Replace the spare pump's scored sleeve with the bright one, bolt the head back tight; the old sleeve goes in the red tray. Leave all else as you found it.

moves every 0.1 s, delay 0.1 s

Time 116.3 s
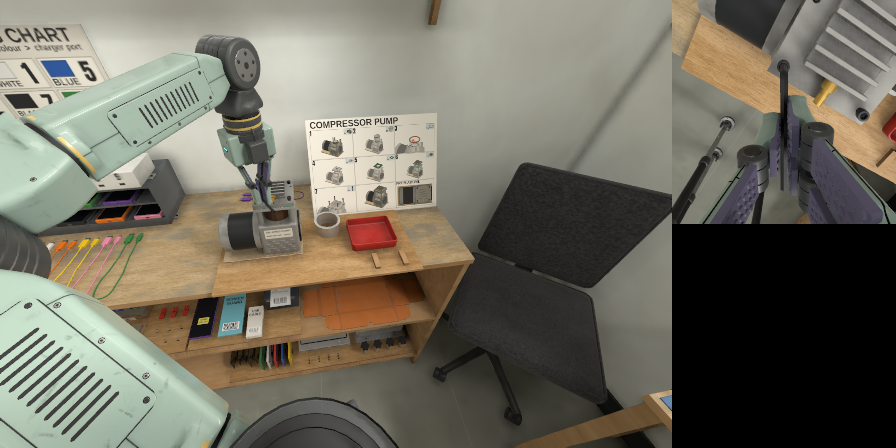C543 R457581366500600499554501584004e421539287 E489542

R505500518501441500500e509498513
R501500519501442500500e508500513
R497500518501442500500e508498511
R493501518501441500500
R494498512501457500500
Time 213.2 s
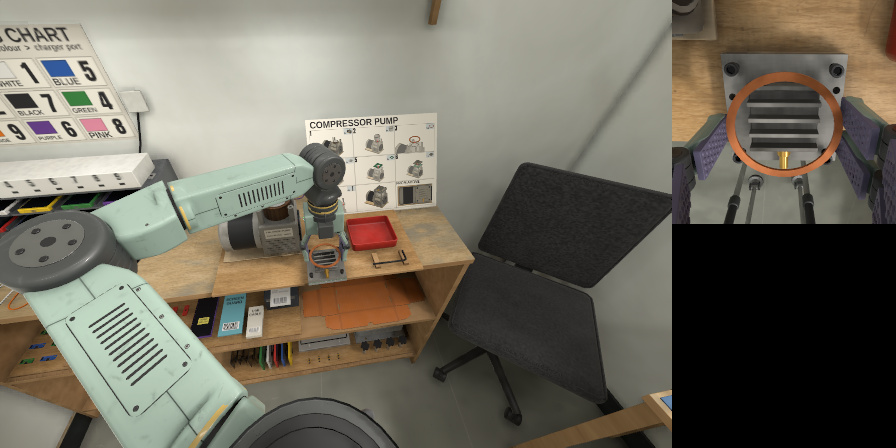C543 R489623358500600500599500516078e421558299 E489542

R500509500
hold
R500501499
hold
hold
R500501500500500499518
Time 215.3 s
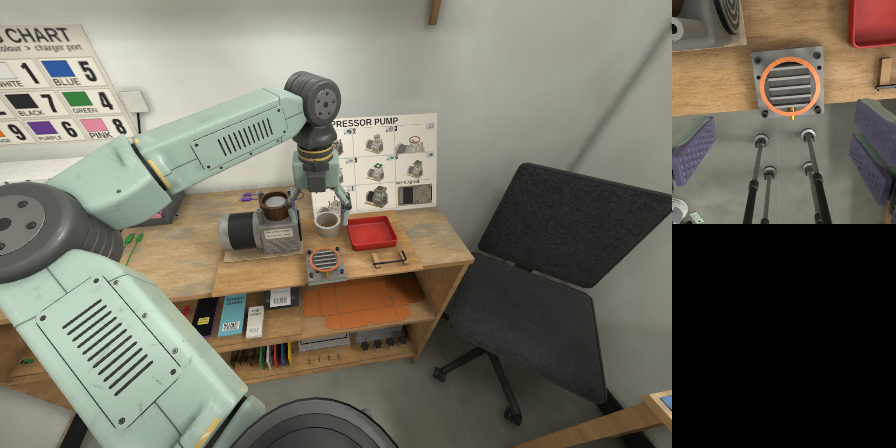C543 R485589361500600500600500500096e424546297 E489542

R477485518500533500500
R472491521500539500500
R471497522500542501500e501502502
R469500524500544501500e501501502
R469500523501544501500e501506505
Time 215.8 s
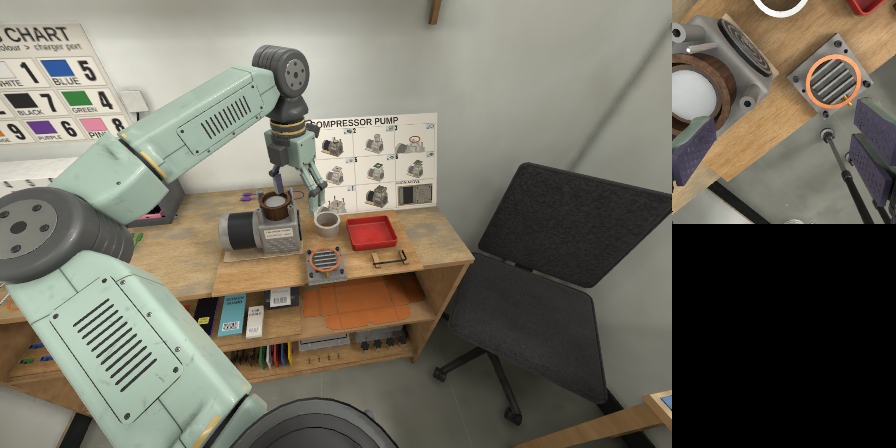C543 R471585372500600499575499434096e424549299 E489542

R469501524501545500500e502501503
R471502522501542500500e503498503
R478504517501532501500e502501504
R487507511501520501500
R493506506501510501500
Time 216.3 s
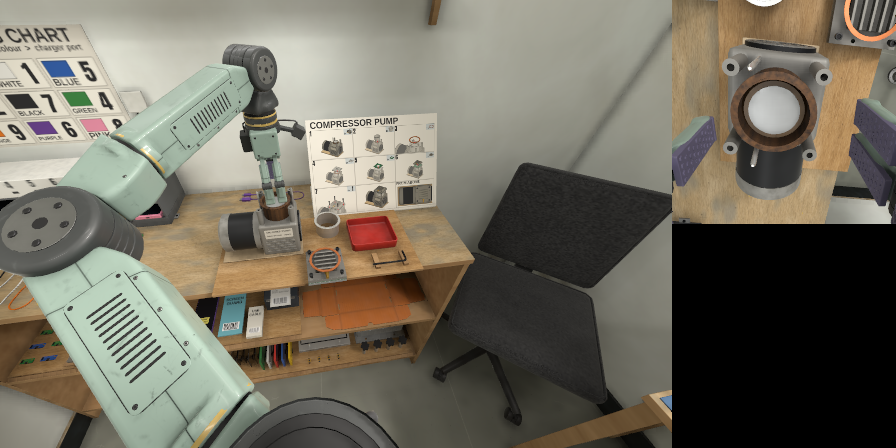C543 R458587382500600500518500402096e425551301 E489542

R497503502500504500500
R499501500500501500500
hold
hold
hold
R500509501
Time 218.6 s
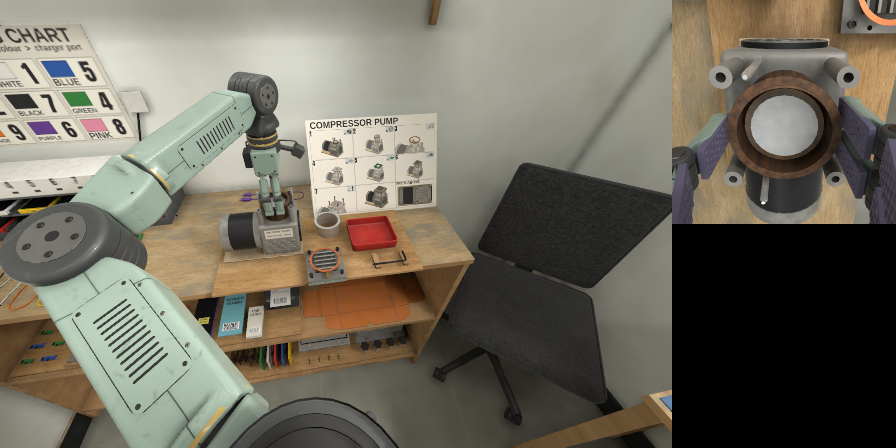C543 R457597382500600500516500401075e423556301 E489542

R500492500
R500489500
R500485500
R500482500
R500479499
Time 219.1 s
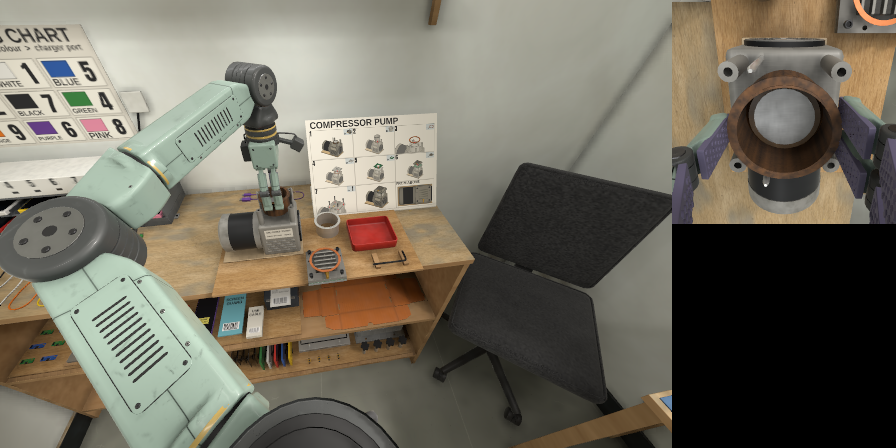C543 R457591382500600500516500401075e424553302 E489542

R500475500
R500475500
R500478500
R500487500
R500495500
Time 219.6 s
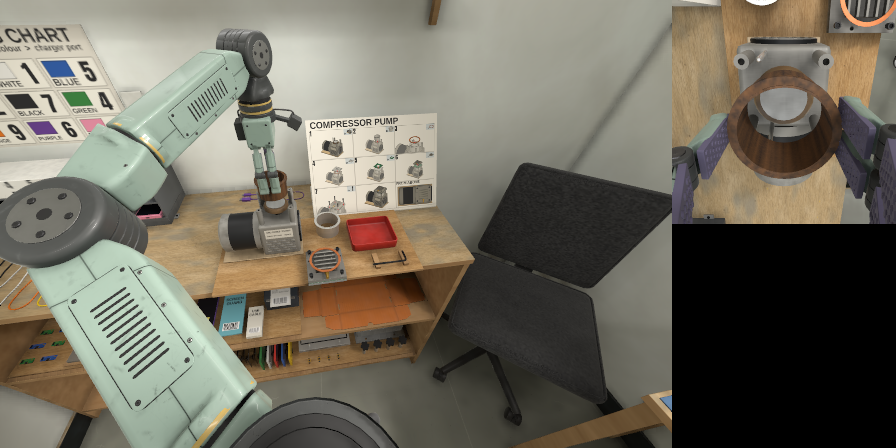C543 R457579382500600500516500401075e427547302 E489542

hold
hold
R512499501
R526497502
R543497504
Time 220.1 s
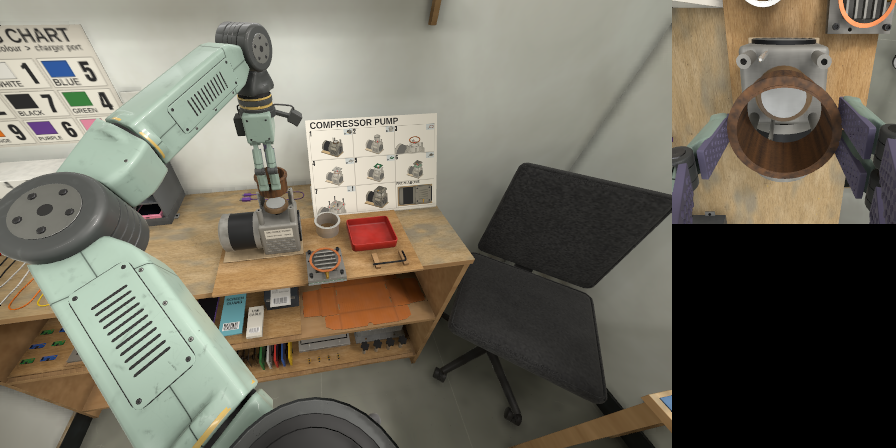C543 R461578383500600500516500401075e429547304 E489542

R554499505
R559500505
R561499505
R561498505
R560500506
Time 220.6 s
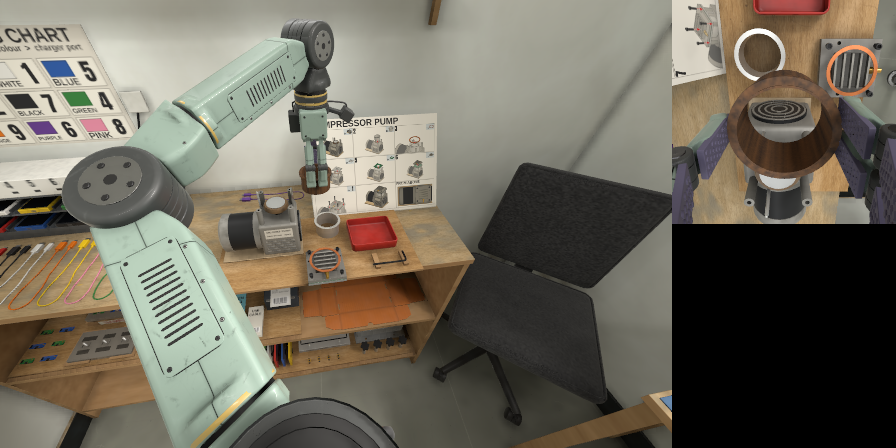C543 R490577385500600500516500401075e443544316 E489542

R561504506
R558510505
R546522504
R533534503
R518543501
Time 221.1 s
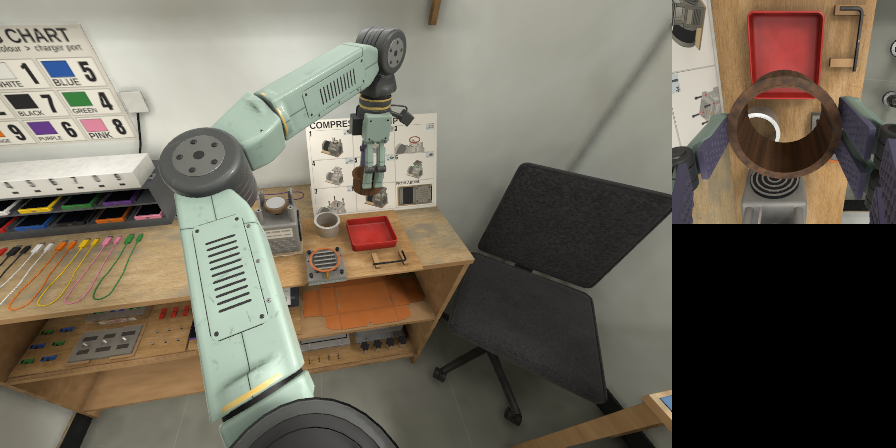C543 R519584388500600500516500401075e458547326 E489542

R507545501
R501546500
R499545500
R500538500
R500527500
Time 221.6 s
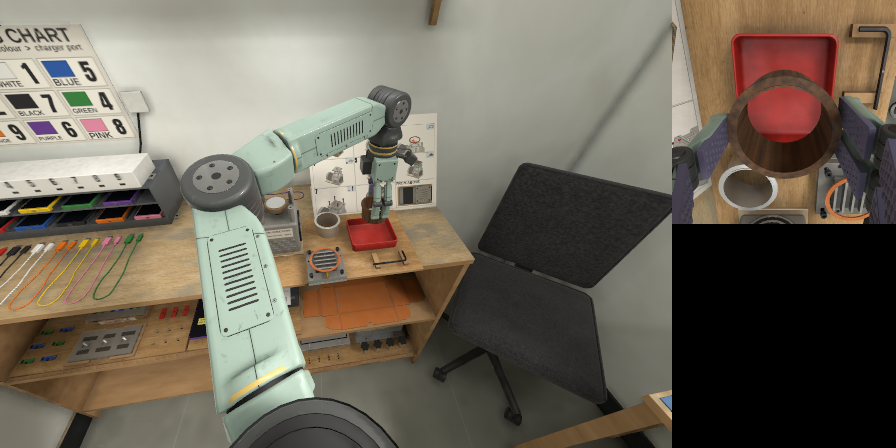C543 R522609388500600500516500401075e455558328 E489542

R499514500
R499506500
hold
hold
hold
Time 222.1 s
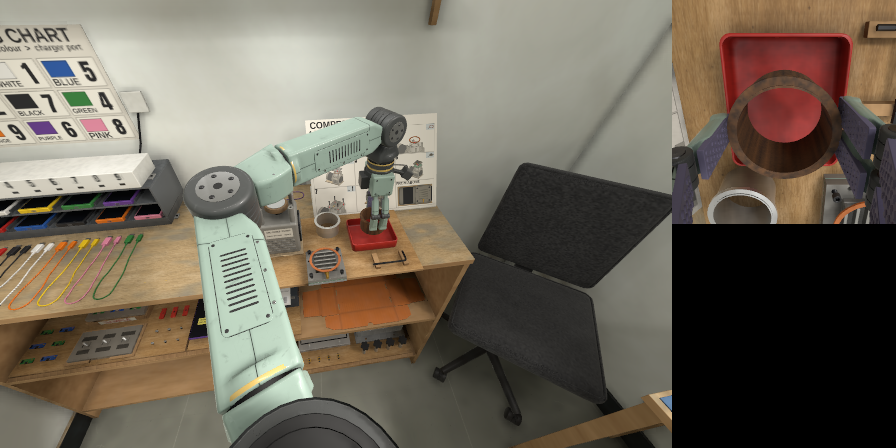C543 R522615388500600500516500401075e455560328 E489542

R500506499
R500514499
R500517500
R501516500
R501513499
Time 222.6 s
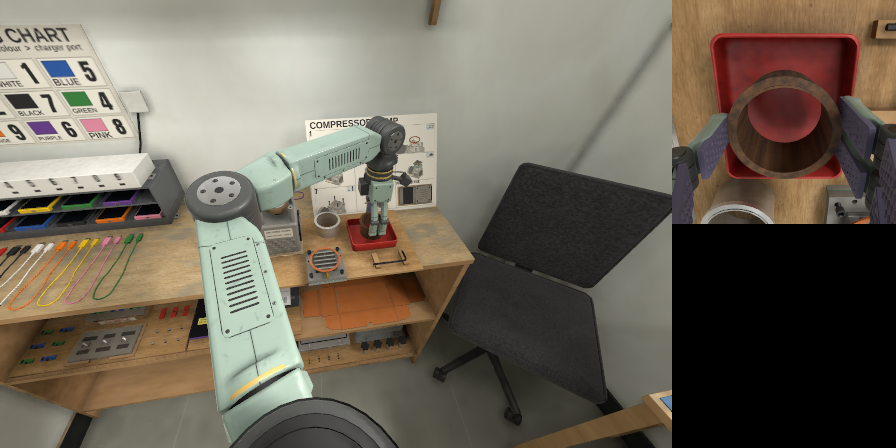C543 R522622388500600500516500401075e454563329 E489542

R500509499
R500504500
hold
R500500500
hold
R500500500500500500521
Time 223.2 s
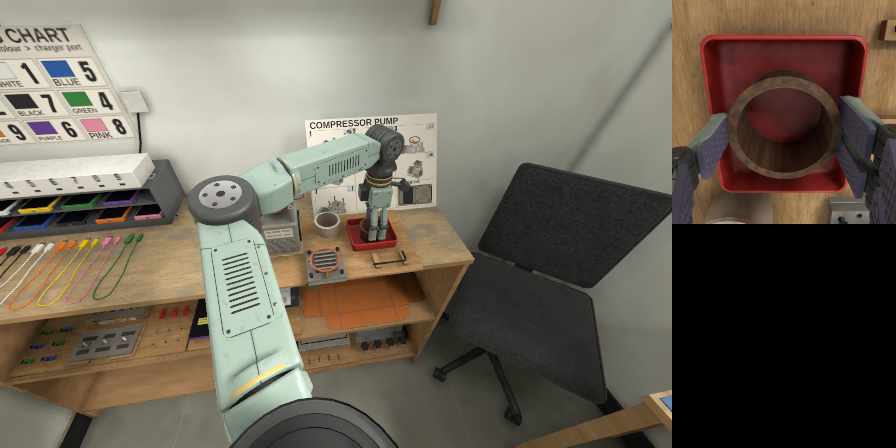C543 R522624388500600500516500401075e454564329 E489542

R500500500
hold
hold
hold
hold
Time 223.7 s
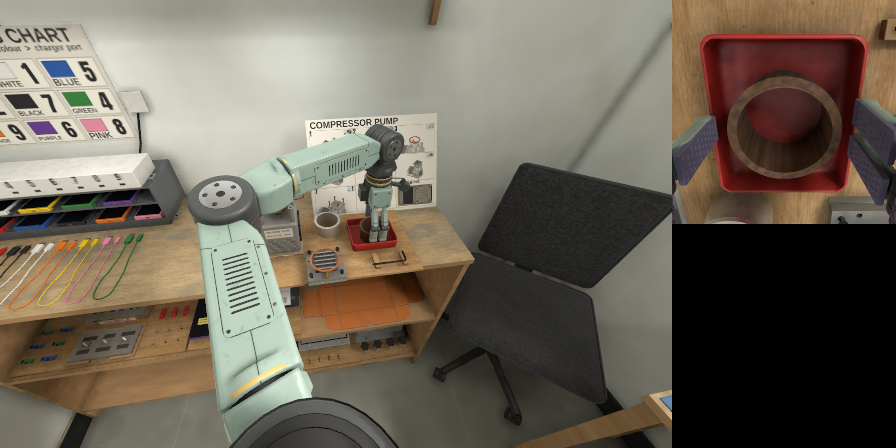C543 R522624388500600500516500401096e454564329 E489542

R499498500
R496488501
R489479503
R470483507
R451493510
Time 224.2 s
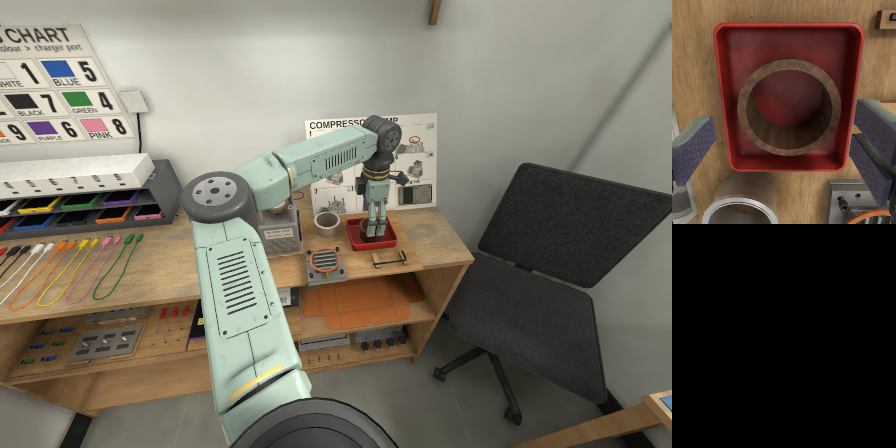C543 R513617390500600500515500401096e451562327 E489542

R440500513
R443501512
R457501509
R471502506
R486502503
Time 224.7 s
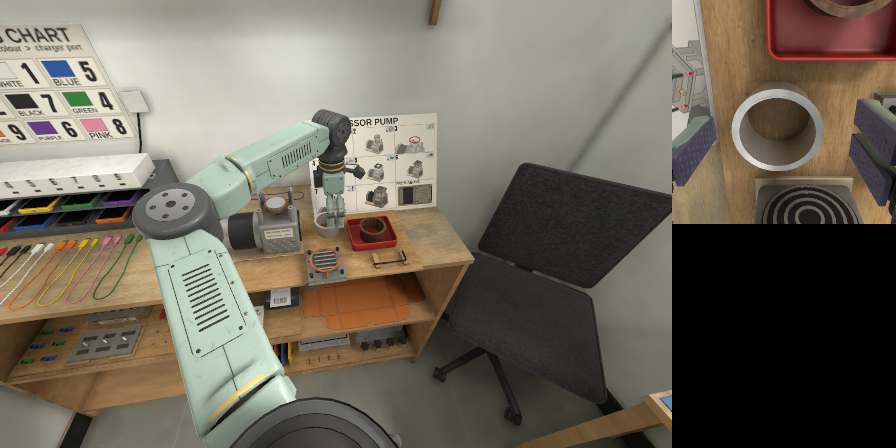C543 R491618395501600500515500401096e440563320 E489542

R494501502
hold
hold
hold
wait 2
R500507499
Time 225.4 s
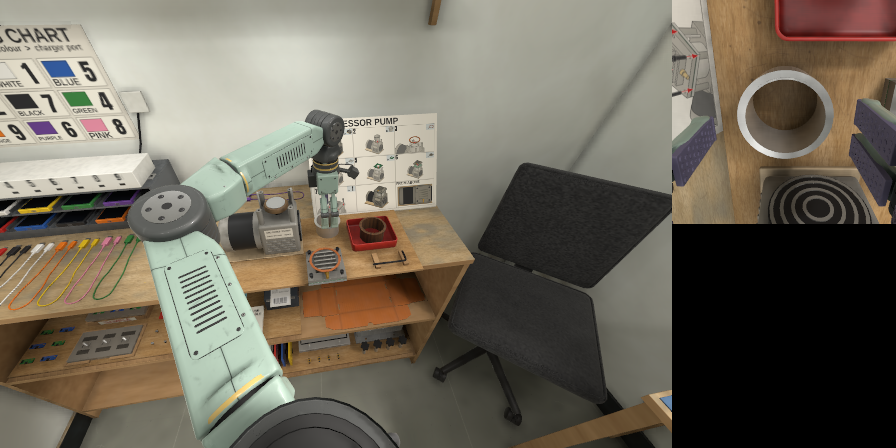C543 R490618395500600500516500401096e440563320 E489542

R499514499
R499516499
R499513500
R500508500
R500503500
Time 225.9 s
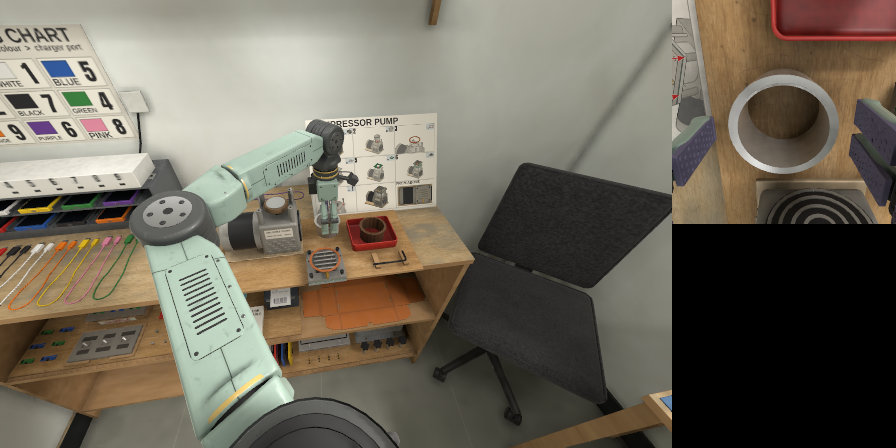C543 R489625395500600500516500401096e439566320 E489542

hold
R500500500500499501460
R500500500500499501460
R500500500500500500460
R500500500500501500460
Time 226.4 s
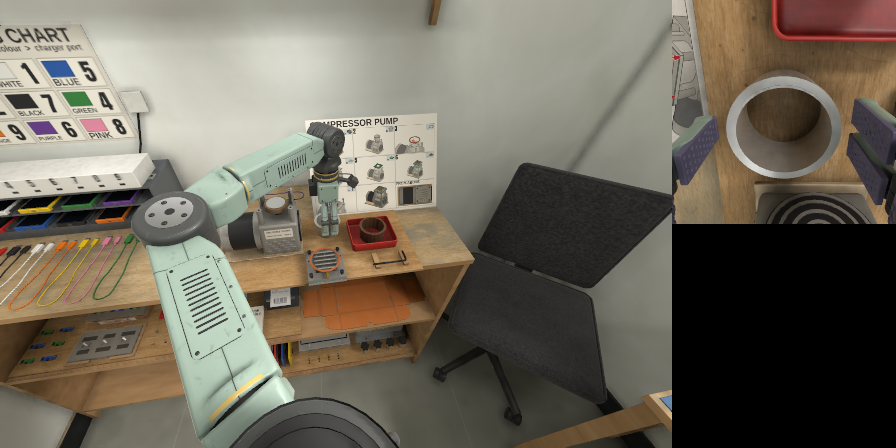C543 R489625395499600500516500401082e439566320 E489542

R500500500500500500460
R500500500500500500460
R500500500500500500490
R500500500500500500490
R500500500500500500490
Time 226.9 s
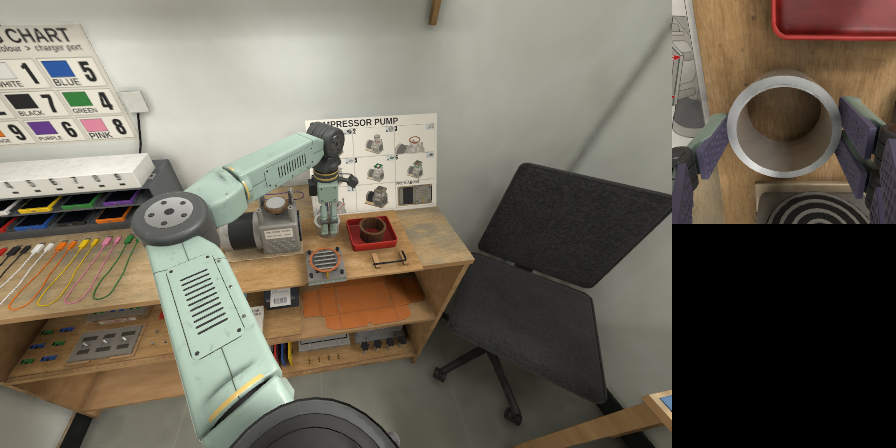C543 R489625395499600500516500401075e439566320 E489542

R500498500
R500495500
R500489500
R500487500
R500491500
hold
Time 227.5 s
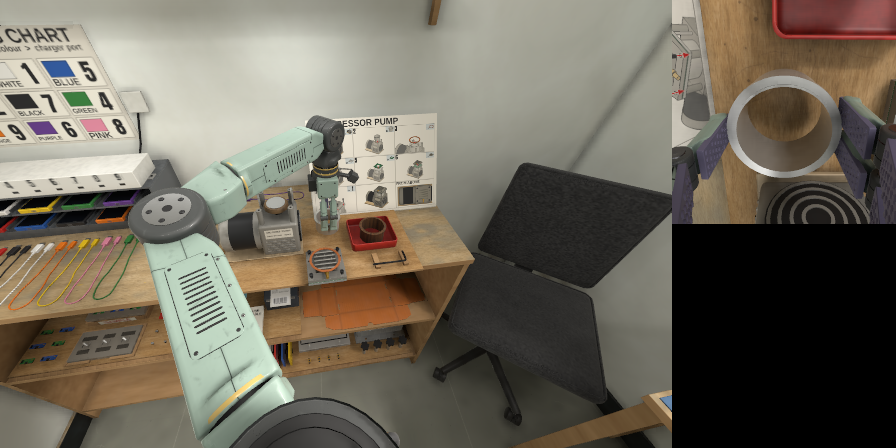C543 R489620395499600500516500401075e439563320 E489542

hold
hold
R500486500
R500472500
R501456500
R500448499
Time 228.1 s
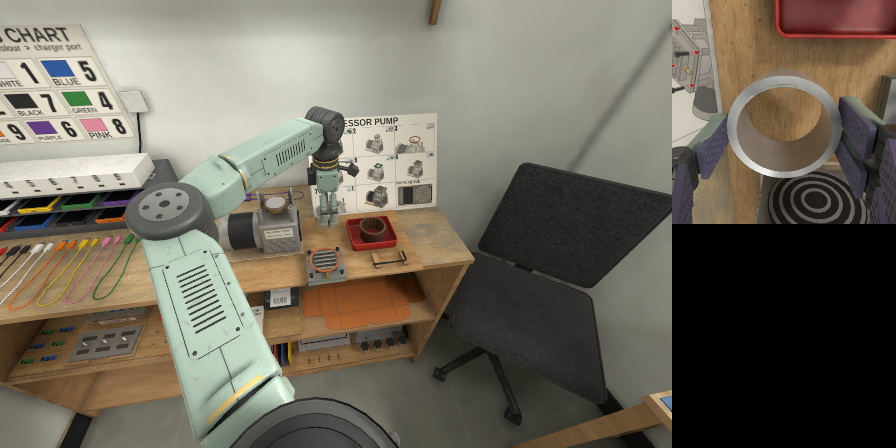C543 R489609395500600500516500401075e441558319 E489542

R499442499500500500500
R497441499
R488444495
R476453490
R462467485
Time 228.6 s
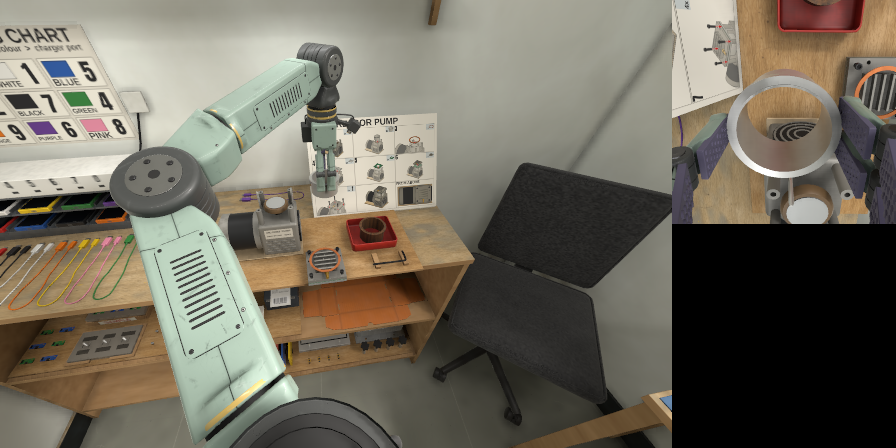C543 R486582393500600500516500401075e443544316 E489542

R451482482
R447494480
R450500481
R464508486
R482514493
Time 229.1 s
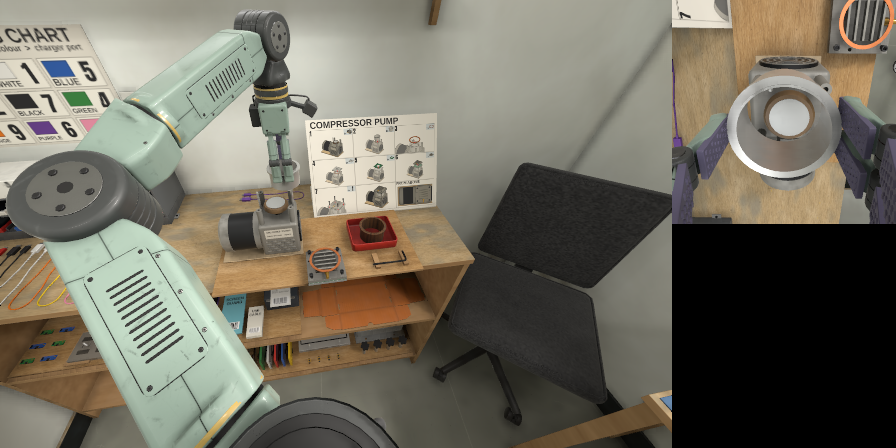C543 R459576383500600501516501401075e429544302 E489542

R494512498
R498506499
hold
hold
hold
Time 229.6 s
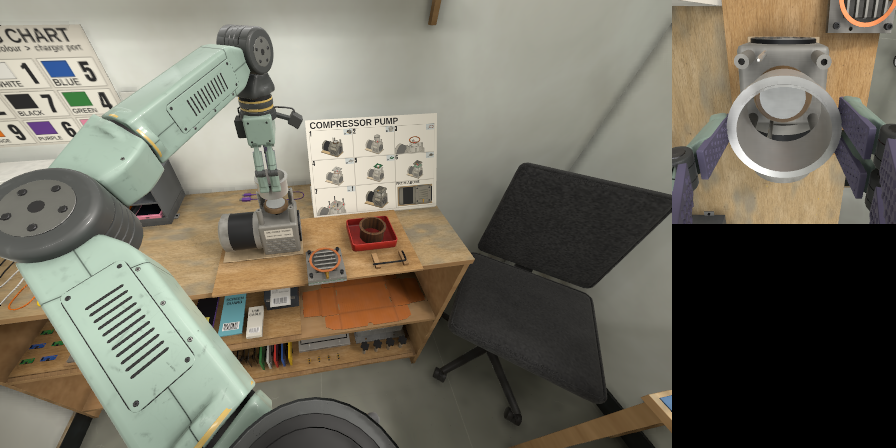C543 R458579382500600500516500401075e427545301 E489542

R499510501
R499520501
R499522500
R500519500
R500515500
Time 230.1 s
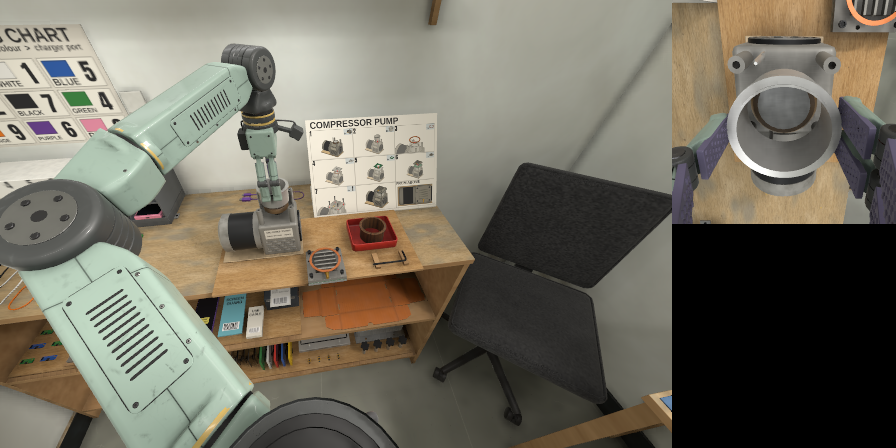C543 R457589382500600500516500401075e425549301 E489542

R500513500
R500513500
R500512500
R500512500
R500511500
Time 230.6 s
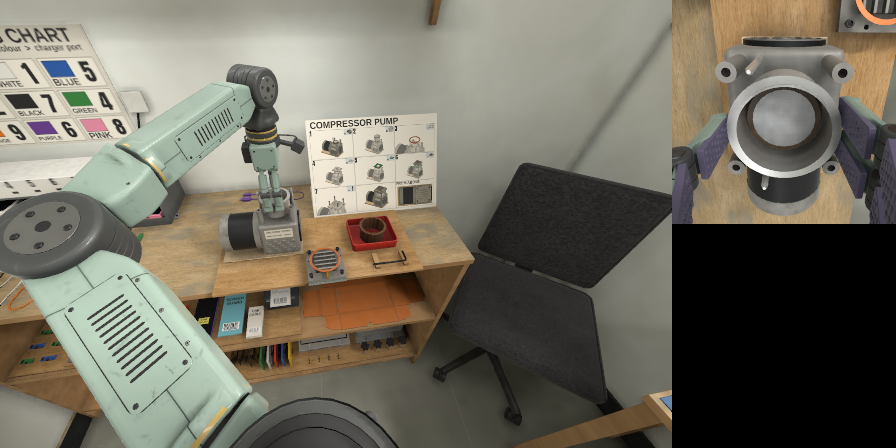C543 R457595382499600500516500401075e424553301 E489542

R500507500
hold
hold
R500500500500500500521
hold
hold
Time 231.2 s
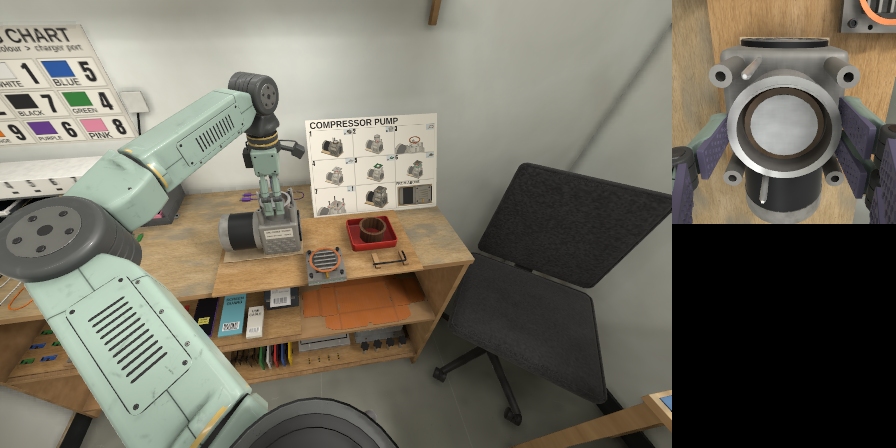C543 R457597382500600500516500401080e423554301 E489542

hold
hold
hold
R500493500
R500479500
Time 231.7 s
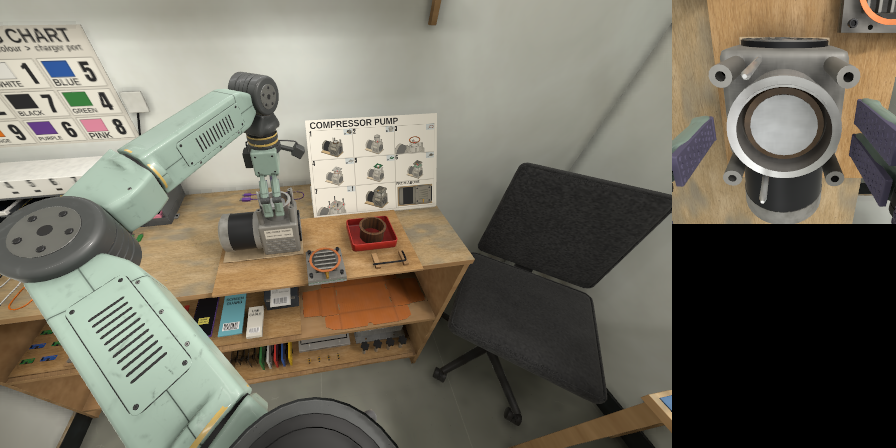C543 R457596382500600500516500401096e424553300 E489542

R502466498500498500500
R505460496500494500500
R509465493500487500500
R514477490500480500500
R520490485500471500500
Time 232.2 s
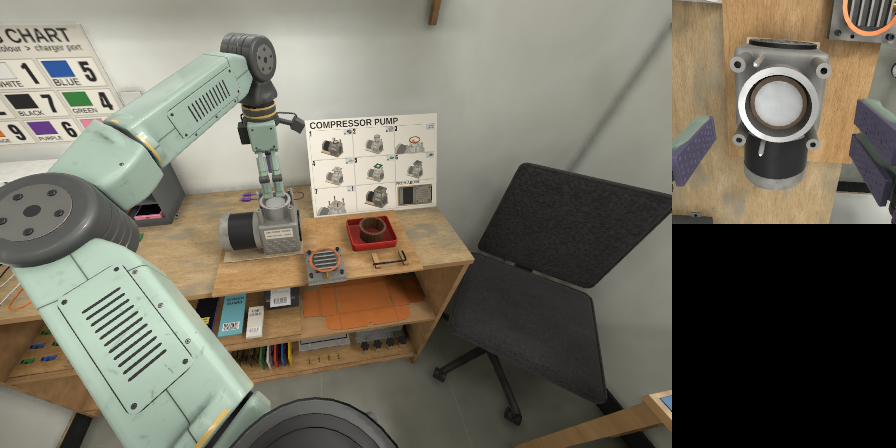C543 R460579380500600500529500404096e427544300 E489542

R526500480500461500500
R530506477500457499500
R532510476500455499500e498492490
R532514475499454499500e497501496
R532518476499454499500e495510501
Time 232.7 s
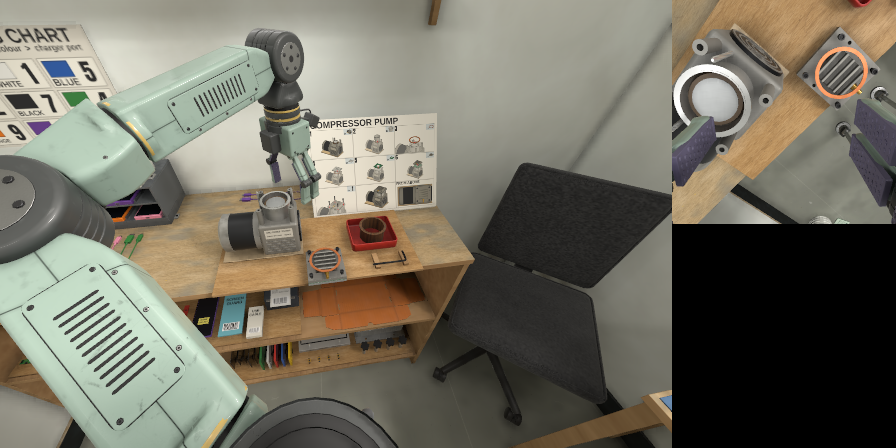C543 R477582367499600501591501458096e426539295 E489542

R528522479500460499500e495512503
R522526483500467499500e496508501
R516531487500476499500e496509501
R511539491499483500500e493523507
R507545495499489500500e492531509
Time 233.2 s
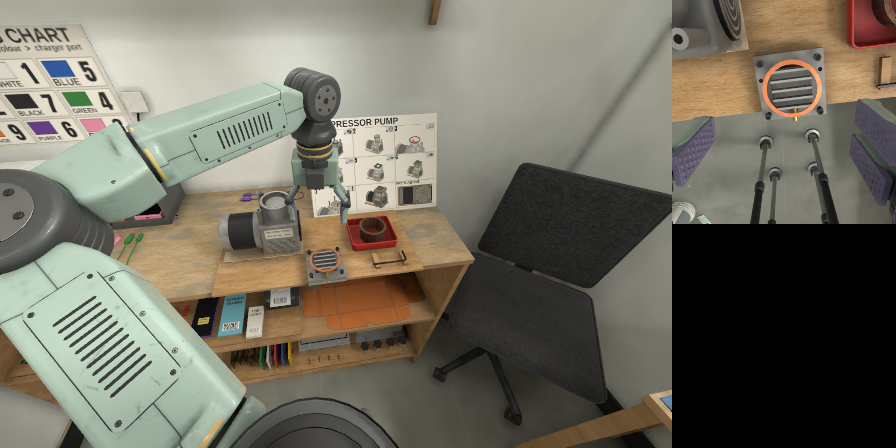C543 R488597359499600500599501512096e424546297 E489542

R504549498500495499500
R502545499
R500535500
R500522500
R500511500
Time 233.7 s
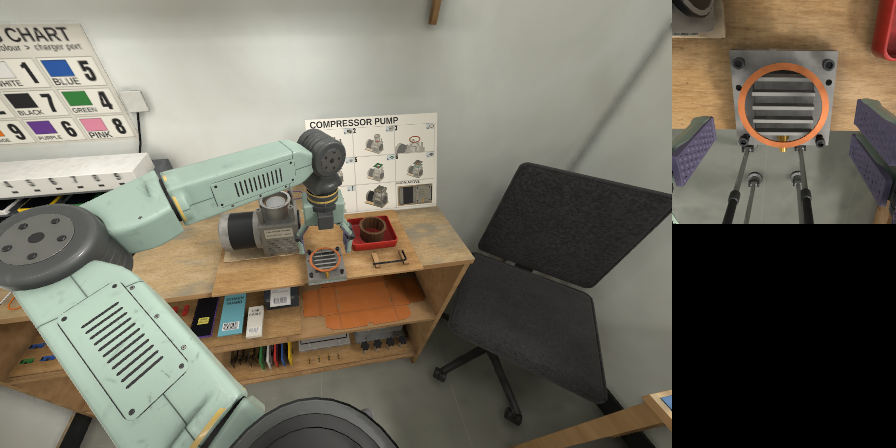C543 R489618358500600500599500517096e421556299 E489542

R500504500
hold
hold
hold
R500505500
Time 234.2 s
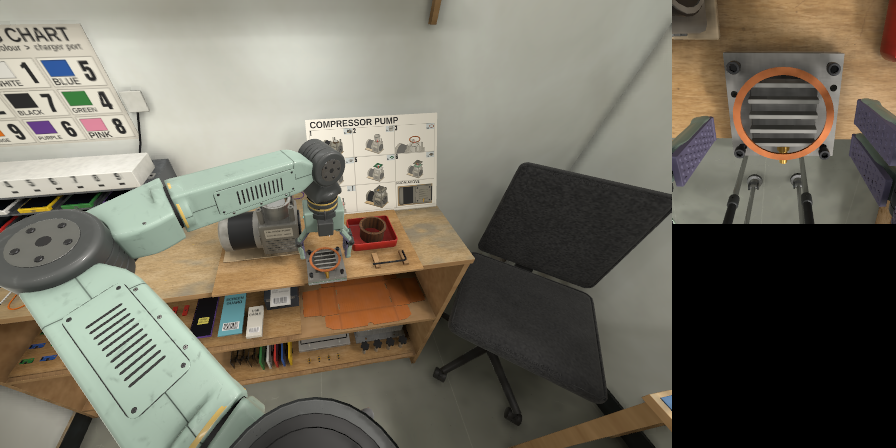C543 R489619359500600500599500516096e421557299 E489542

R500511500
R500514500
R500512500
R500507499
R500502499
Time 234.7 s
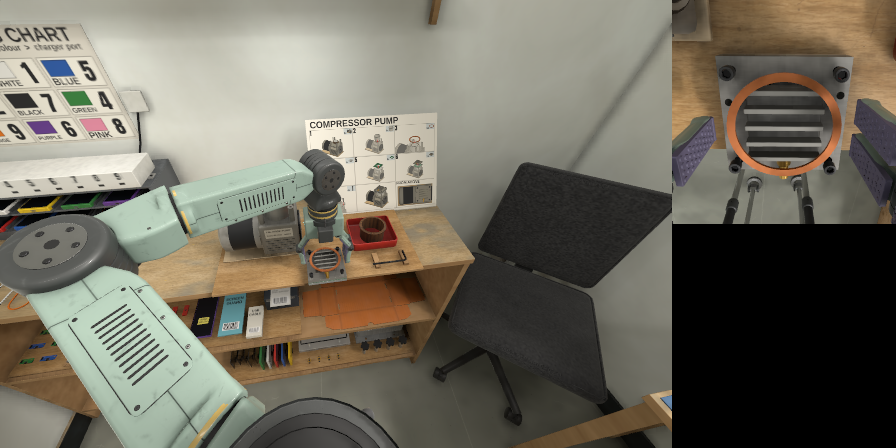C543 R489625358500600500599500516096e421559299 E489542

hold
R500500500500500500460
R500500500500500500460
R500500500500500500460
R500500500500500500460
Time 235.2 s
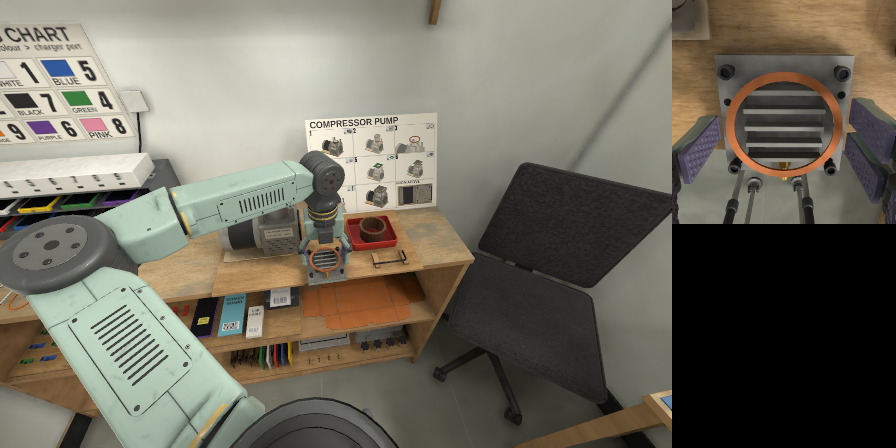C543 R489625358500600500599500516079e420559299 E489542

R500500500500500500460
R500500500500500500490
R500500500500500500490
R500498500500500500490
R500495500
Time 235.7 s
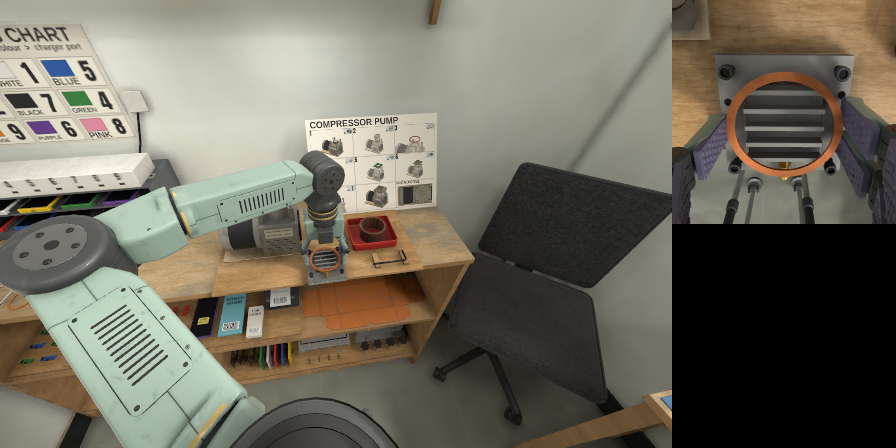C543 R489624358500600500599500516078e420559299 E489542

R500491501
R500489500
R500493500
R500497500
hold
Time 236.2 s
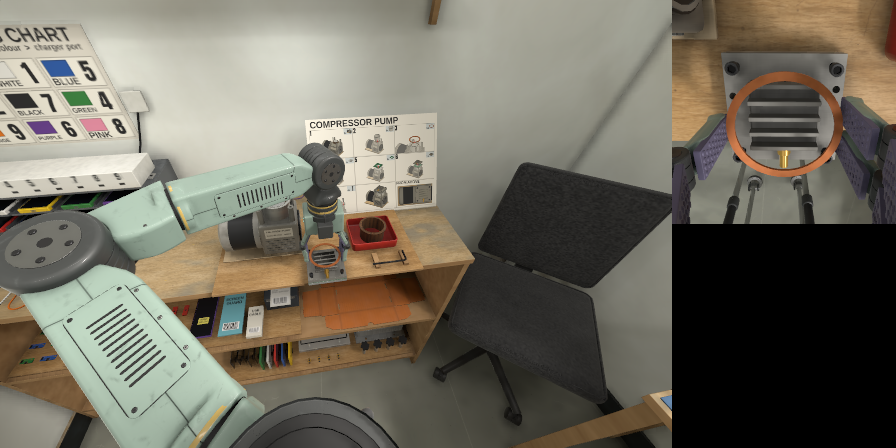C543 R489621358500600500599500516078e421557299 E489542

hold
R500487500
R500472500
R500457500
R499448501
R497447502499504500500
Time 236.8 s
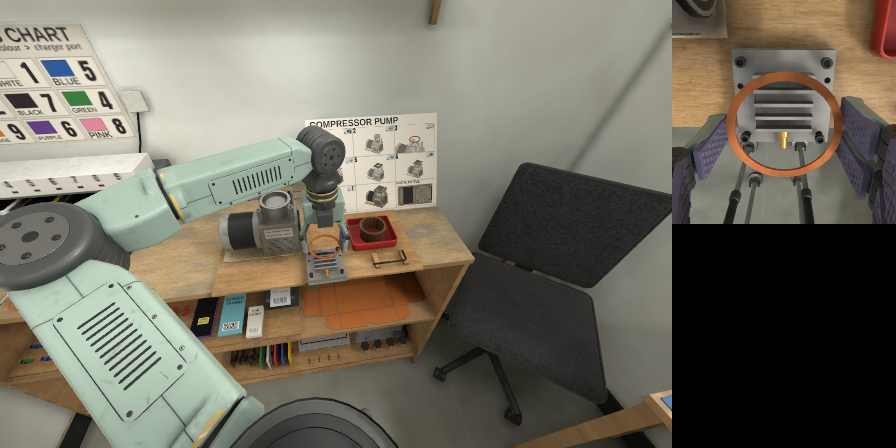C543 R489604359500600501599500516078e422549297 E489542

R494452504499508500500
R491463507499513501500
R488476510500518501500
R482483515500526500500
R476487518500534500500
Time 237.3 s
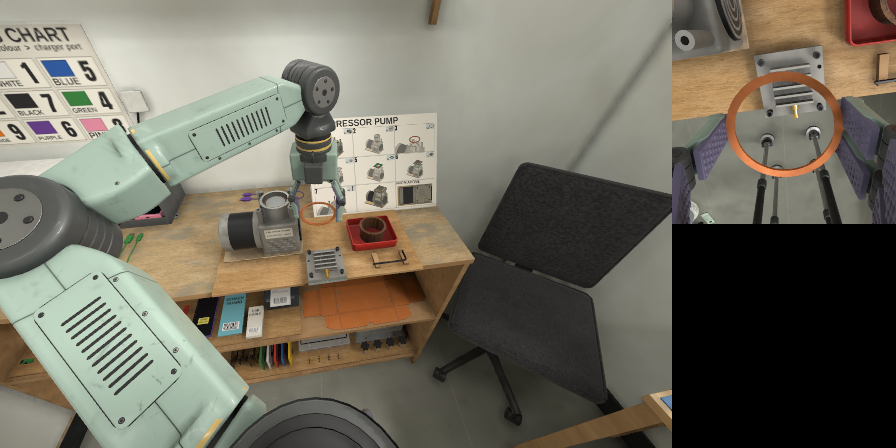C543 R484586362500600500600500492078e424545297 E489542

R473493521500539500500
R471499522500542501500e500506504
R470502523501543501500e500503502
R470502523501543500500
R470502523500542500500e503500504
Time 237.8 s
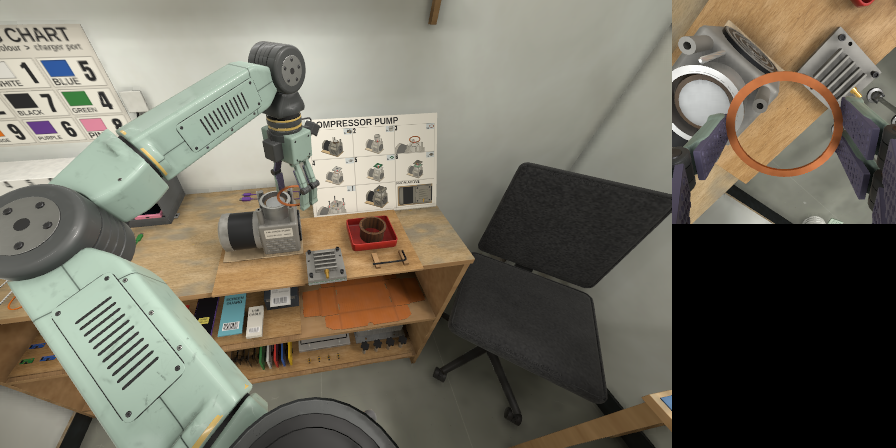C543 R467584375501600500562499421078e424550300 E489542

R472503522501540501500e503497502
R479505516501531501500e502501503
R486508510501521501500
R493507505501510501500
R497503502500504500500
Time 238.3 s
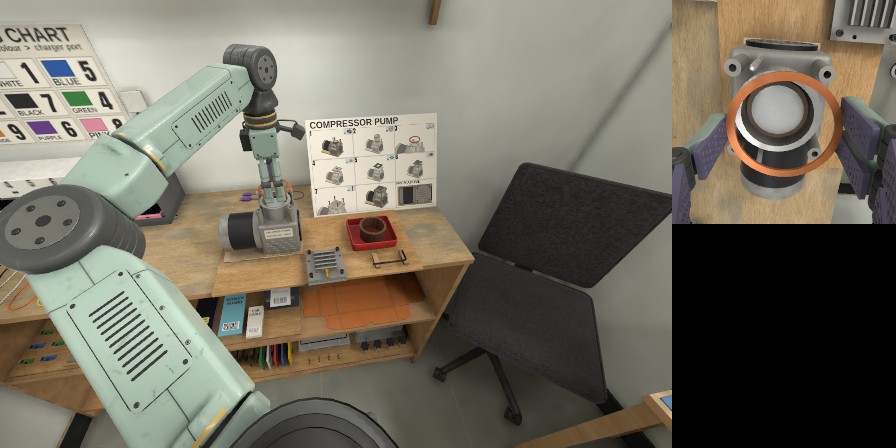C543 R457587382500600500517500401078e425551301 E489542

hold
R500500501500501500500
hold
hold
R500508500
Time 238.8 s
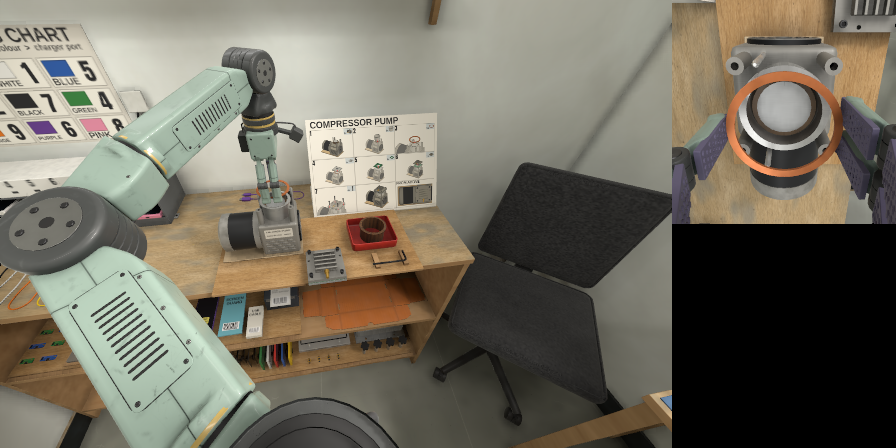C543 R457587382500600500516500401078e425551302 E489542

R500515500
R500516500
R500513500
R500510500
R500507500
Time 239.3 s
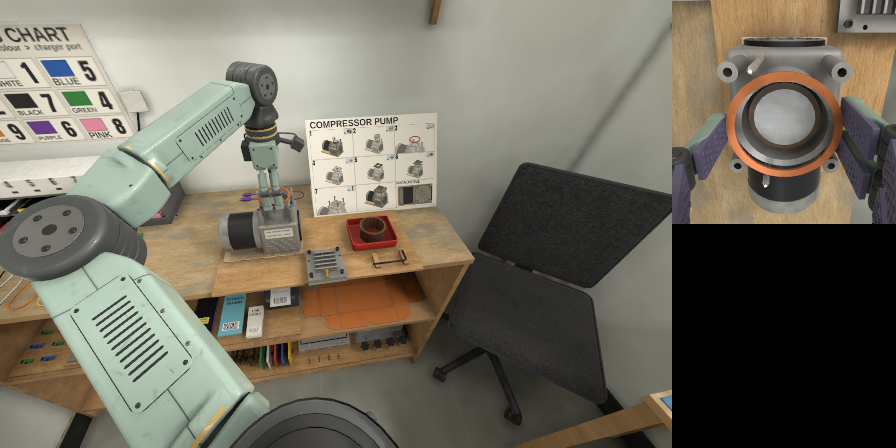C543 R457594382500600500516500401078e424555302 E489542

hold
R500501500
hold
hold
R500500500500500500518
hold
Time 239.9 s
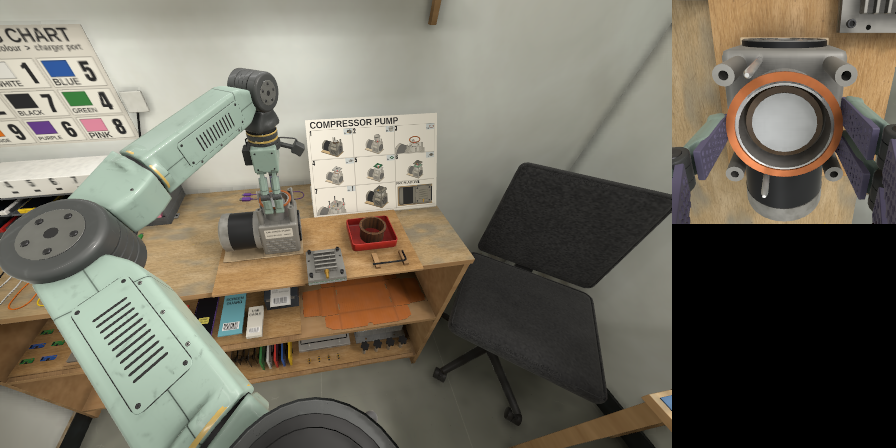C543 R457595383500600500516500401078e423555302 E489542

hold
R500500500
hold
hold
R500493500
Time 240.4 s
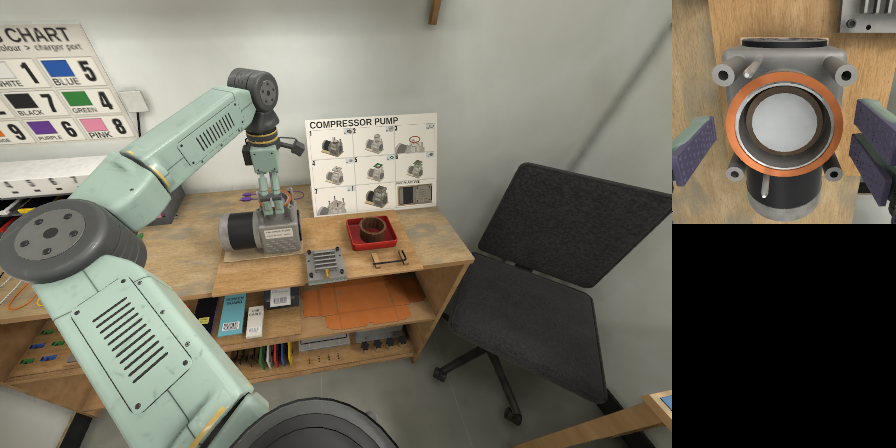C543 R457595382500600500516500401096e423555301 E489542

R500480500
R503471498500496500518
R507470495500490500500
R513476490500481500500
R521485484500471500500
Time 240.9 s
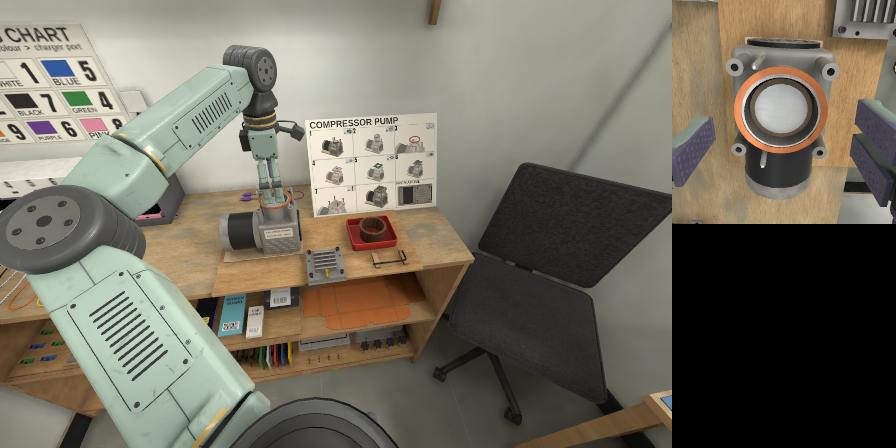C543 R460582380500600500531500405106e426548301 E489542

R526494480500463500500
R529498478500458500500
R530500477500456500500
R531501476500456499500
R530505476500456499500e500493494
